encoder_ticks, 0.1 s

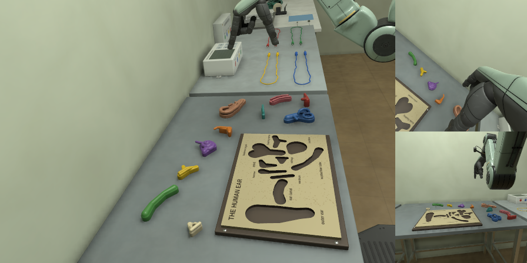R joints 17 18 124 11 -105 -11, 587 -99 321, 0 0 -100, 100 0 0, 81, tips 20 -13 147, 20 121 150, 8 53 90, -13 48 80. Torso joints 830. Camera 547 853 583, 22 -84 -50, -97 -17 -14
2243,2248,3458,2169,848,1923,81,20,-13,147,20,121,150,8,53,90,-13,48,80,830

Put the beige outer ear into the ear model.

2243,2248,3454,2165,852,1926,77,20,-11,147,20,120,150,8,52,90,-13,48,81,830
